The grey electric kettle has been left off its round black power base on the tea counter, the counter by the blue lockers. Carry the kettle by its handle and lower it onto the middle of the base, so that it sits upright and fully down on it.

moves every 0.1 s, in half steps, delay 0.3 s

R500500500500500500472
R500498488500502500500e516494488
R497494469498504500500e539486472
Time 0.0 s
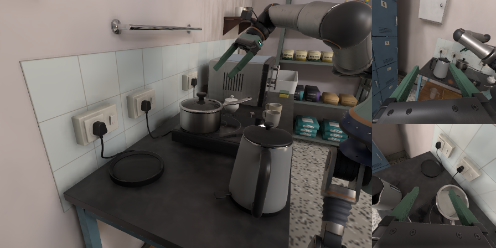C523 R528532428435573480459488590080e580497371 L658523319402506516513469594080e745580334

R497490445498508498500e560498455
R498488423499510496500
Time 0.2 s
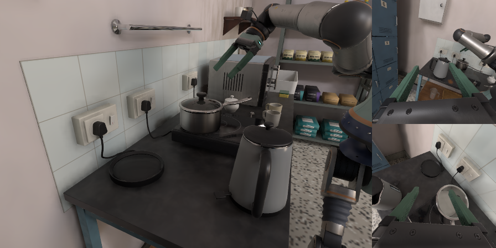C523 R528532428435573480459488590075e580497371 L658523319402506516513469594080e745580334

R501488407499512496500
R503488403498514498500e582560442
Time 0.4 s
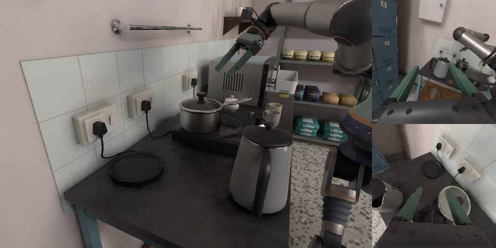C523 R528531423435573481461489591057e584495368 L658523319402506516513469594080e745580334

R506492400496516497500e582562452
R510498398497516495500e583560463
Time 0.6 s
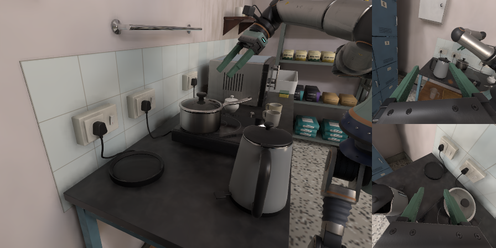C523 R528530414435574483464490593052e592498362 L658523319402506516513469594080e745580334

R514500399497516495500e569576473
R518504402496516497500e547594485 Le500502500
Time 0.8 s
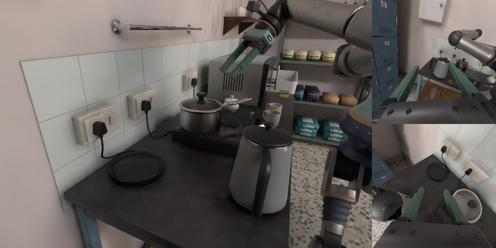C523 R528529404435575487470491595052e601504356 L658523319402506516513469594080e745580334

R520510402494516497500e533600495
R524514402494516497500e523590506
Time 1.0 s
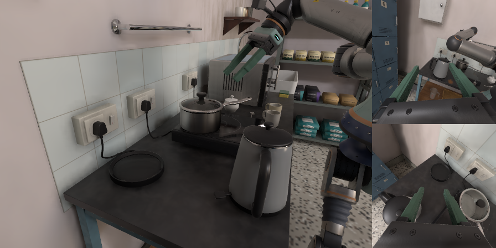C523 R530529393436576490475492597052e610510352 L658523319402506516513469594080e745580334

R527518405495516495500e521582509
R531524404495516495500e516576515
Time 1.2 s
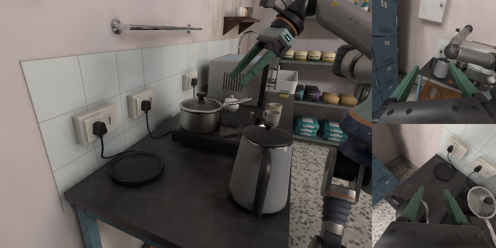C523 R532529382436576493481493598052e616520350 L658523319402506516513469594080e745580334

R533530408495518495500e509570518
R534536412495520495500e512556516
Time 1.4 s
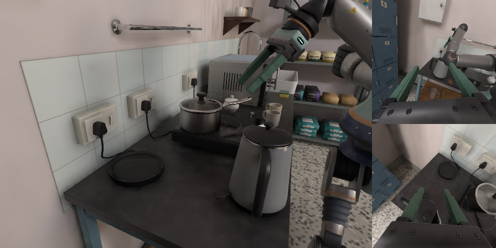C523 R535531371437577496487495599052e619531350 L658523319402506516513469594080e745580334

R534542416495522495500e514544514
R535550420493522495500e518536513
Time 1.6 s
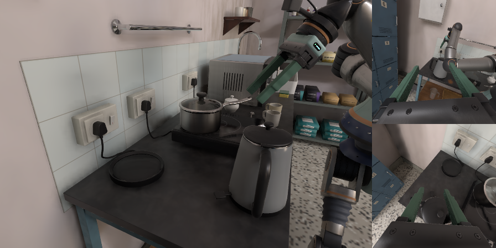C523 R538534361438578499494497600052e621539352 L658523319402506516513469594080e745580334

R535562433493526495500e514536516
R533574443493528495500e507542521
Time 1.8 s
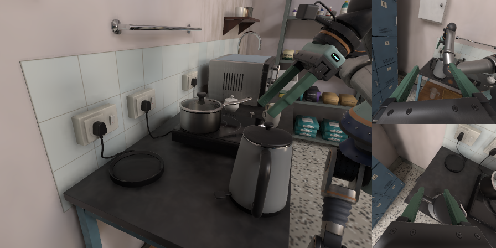C523 R542538352439579503502498600052e622545354 L658523319402506516513469594080e745580334

R522576463493528495500e503540521
R510574487493526495500e501536520
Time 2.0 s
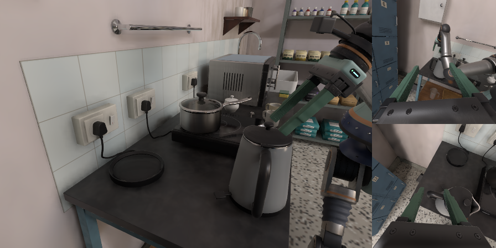C523 R546544343441580506511500599052e624549355 L658523319402506516513469594080e745580334

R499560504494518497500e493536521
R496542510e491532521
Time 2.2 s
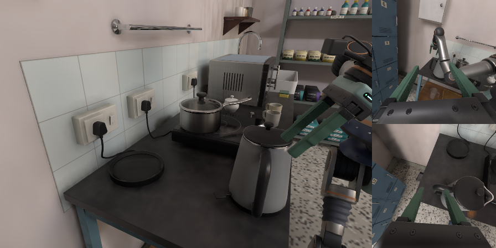C523 R550552338443581511521502598052e625554357 L658523319402506516513469594080e745580334

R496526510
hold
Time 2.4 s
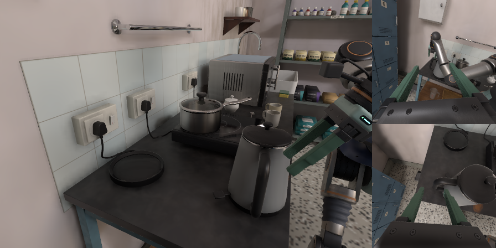C523 R550560337445583514530503595052e625558359 L658523319402506516513469594080e745580334

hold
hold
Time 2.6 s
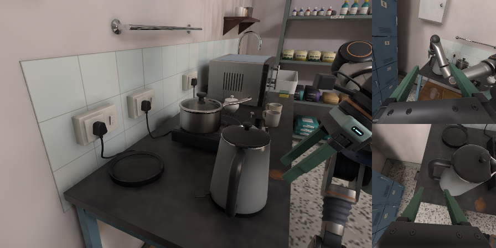C523 R550564338446583515532504595052e624562362 L658523319402506516513469594080e745580334

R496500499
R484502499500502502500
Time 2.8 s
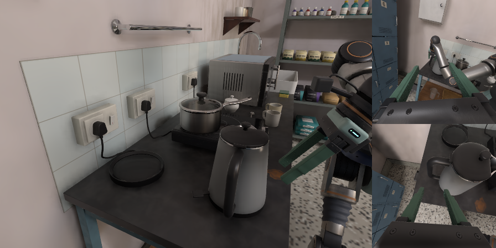C523 R550564339446583515532504595052e624563363 L658523319402506516514469594080e745580334

R470506499501504504500
R451512500503506507500
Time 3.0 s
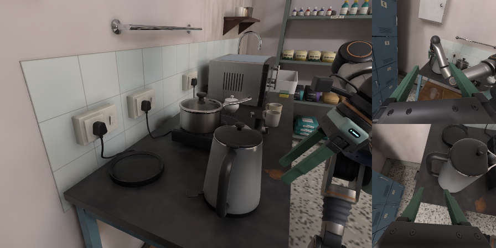C523 R550564339446583514532504595052e624563362 L658523319402506516513469594080e745580334

R435518502503506509500
R428530505501506506500
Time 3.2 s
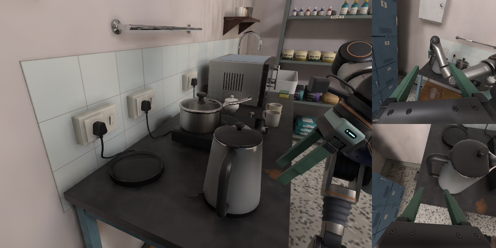C523 R547565339445582515533504594052e623562362 L658523319402506516513469594080e745580334

R430542509501504504500
R442548511
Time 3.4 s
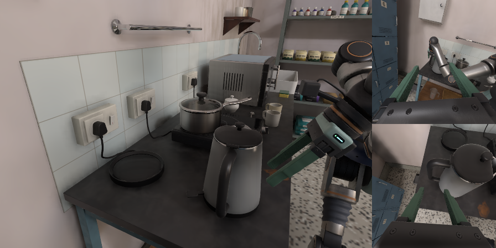C523 R541566339443581518535504594052e620562363 L658523319402506516513469594080e745580334

R456548511e476520523
R466544511
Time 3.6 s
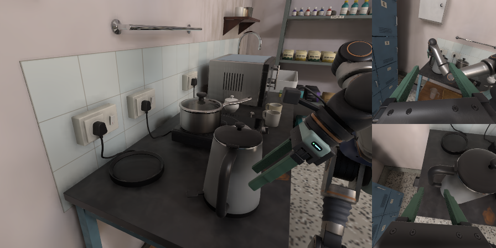C523 R534570339442579519537504593052e616562363 L658523319402506516513469594080e745580334

R472536510
R481528507
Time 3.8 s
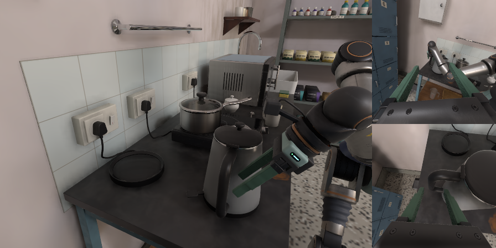C523 R528575340442579520537504593052e612563365 L658523319402506516513469594080e745580334

R487518504
R493510503
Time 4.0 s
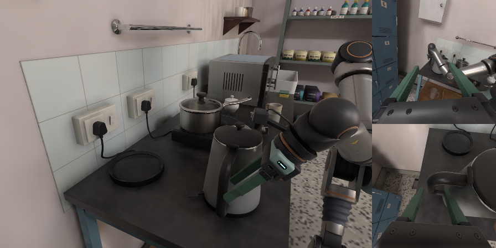C523 R524580342442579520537504593052e610565367 L658523319402506516513469594080e745580334

hold
hold
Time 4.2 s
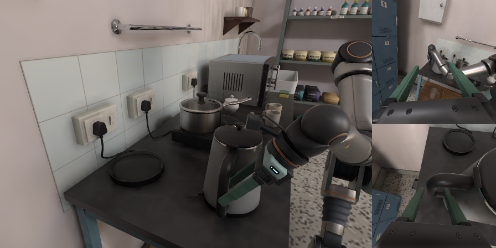C523 R522583342442579520537504593052e609566368 L658523319402506516513469594080e745580334

R500500500500500500460
R500500500500500500460
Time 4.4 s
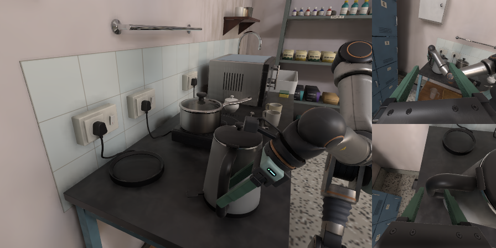C523 R522583342442579520537504593052e609566368 L658523319402506516513469594080e745580334

R500500500500500500460
R500500500500500500462
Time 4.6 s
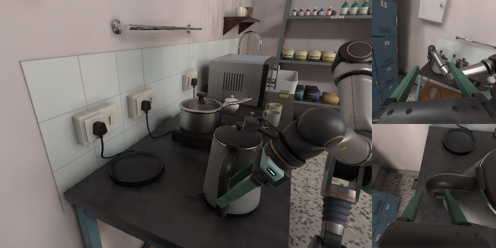C523 R522583342442579520537504593051e609566368 L658523319402506516514469594080e745580334

hold
R500500502500500500500
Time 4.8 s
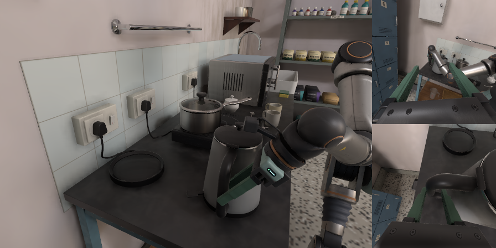C523 R522583342442579519537504593033e609566368 L658523319402506516513469594080e745580334

hold
hold
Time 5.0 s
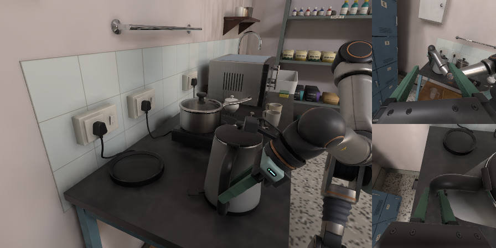C523 R522583342442579519537504593023e609566368 L658523319402506516514469594080e745580334

R500500502500500500519
hold
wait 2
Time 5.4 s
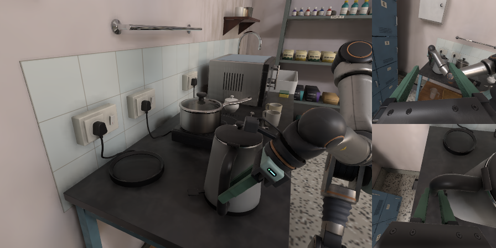C523 R522583342442579519537504593023e609566368 L658523319402506516514469594080e745580334

hold
hold
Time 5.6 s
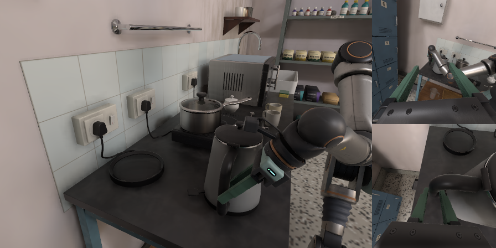C523 R522583342442579519537504593032e609566368 L658523319402506516514469594080e745580334

R496500501
R487500504
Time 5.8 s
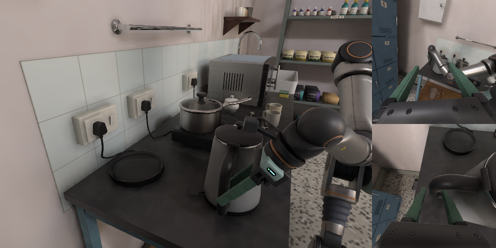C523 R522583342442579519537504593042e609566368 L658523319402506516514469594080e745580334

R483500505500502500500
R483500505
R489500504
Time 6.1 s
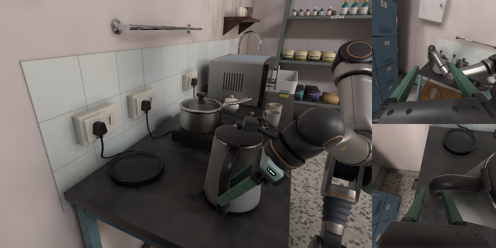C523 R521583342441579519537504593042e608566369 L658523319402506516514469594080e745580334

R496500501
hold
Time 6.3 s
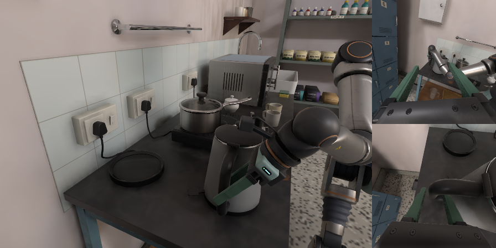C523 R519584343442579520537504593042e607566369 L658523319402506516513469594080e745580334

R500500500500500500460
R500500502500500500460
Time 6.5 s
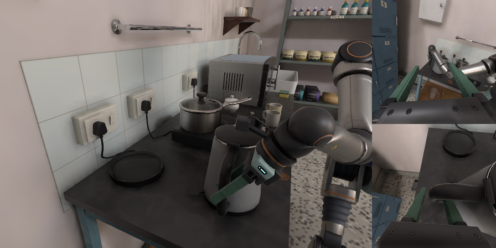C523 R518583344442579520537504593042e606565369 L658523319402506516513469594080e745580334

R500500500500500500461
R500500500
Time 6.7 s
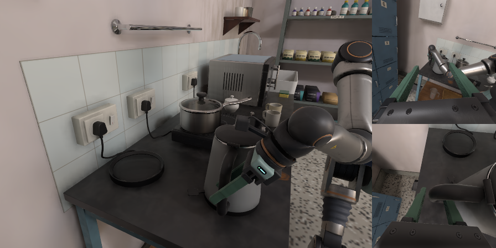C523 R518583343442579520537504593042e606565369 L658523319402506516513469594080e745580334

hold
hold
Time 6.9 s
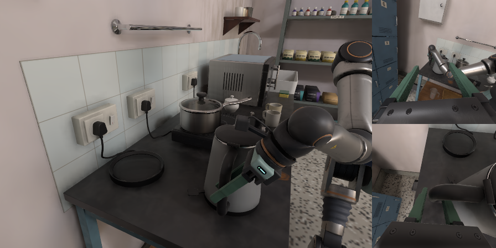C523 R518583344442579520537504593030e606565369 L658523319402506516513469594080e745580334

hold
hold
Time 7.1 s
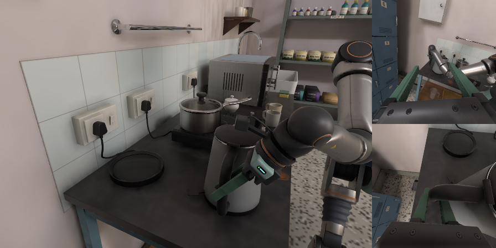C523 R518583344442579520537505593023e606565369 L658523319402506516514469594080e745580334

R500488500
R500474500
R495452503
R493440509504498499500
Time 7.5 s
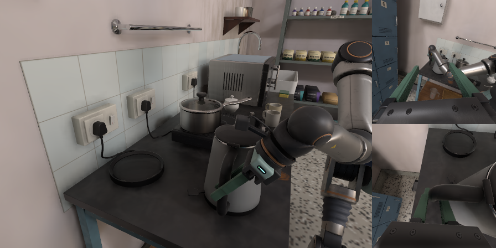C523 R518583344442579519537505593023e606566369 L658523319402506516513469594080e745580334

R477432517506490499500
R462438524506480499500
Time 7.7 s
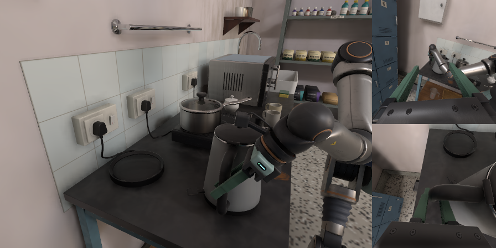C523 R518581343441579518537507593023e606565368 L658523319402506516513469594080e745580334

R446452534506470501500e453492517
R439468537506466499500
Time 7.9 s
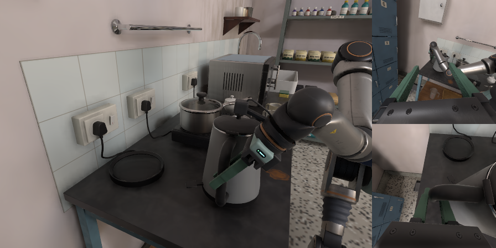C523 R516575344441579517536507593023e605563367 L658523319402506516514469594080e745580334

R435480540508464499500
R437484539506464499500
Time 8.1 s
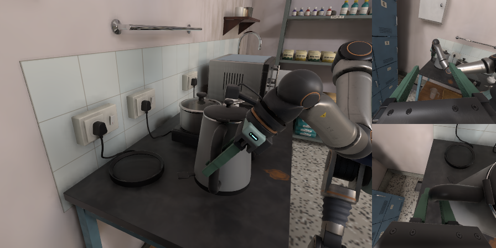C523 R511569347440579512527507596023e601560367 L658523319402506516513469594080e745580334

R439488541506466501500
R439490541506464501500e458480520
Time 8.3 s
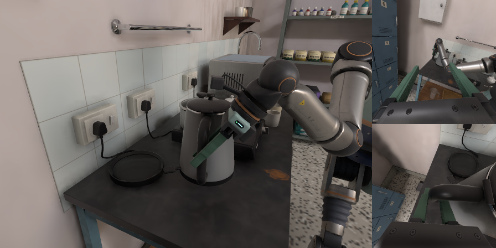C523 R503567351439579504514506599023e596561370 L658523319402506516513469594080e745580334

R439492539506464501500e466470511
R441494537506464503500e462462508
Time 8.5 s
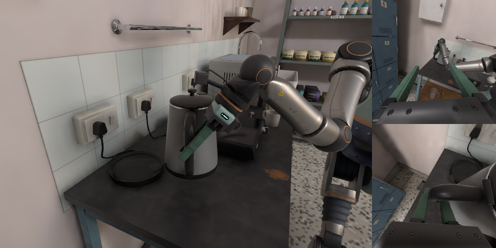C523 R496566355439579495500506600023e591559372 L658523319402506516513469594080e745580334

R446498536506466503500e462458510
R450500535506468503500e462456512
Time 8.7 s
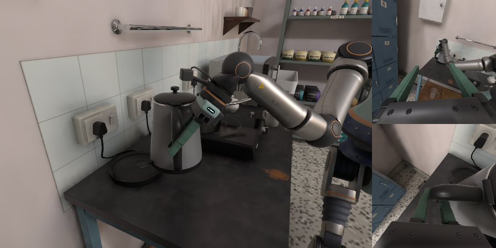C523 R490566359441579486486506599023e586558375 L658523319402506516513469594080e745580334

R459502528506472503500e465460515
R468504521508474503500e471468518
